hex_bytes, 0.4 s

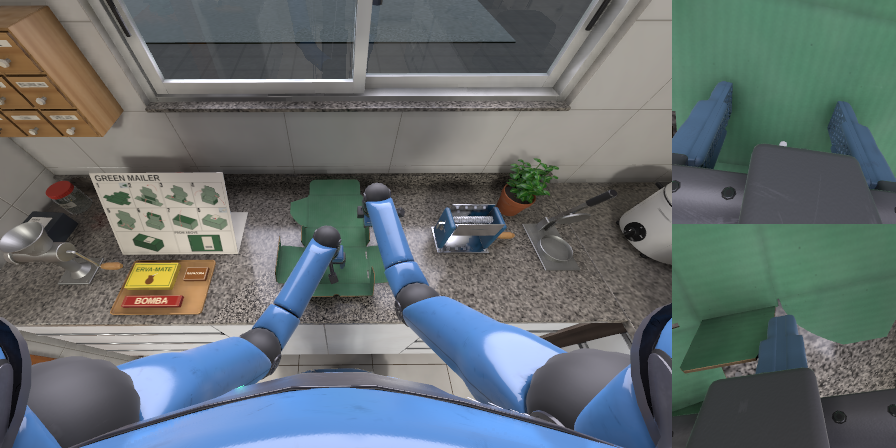R 116 779 547, 0 96 28, -1 -28 96, 0. L -24 834 402, 0 99 14, 100 0 1, 80. Base. Head -1 56. Camera 850, 0 82 57, 100 0 0

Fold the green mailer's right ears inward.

80068667E68F7FA806FD0800800800800800800272800800800800800
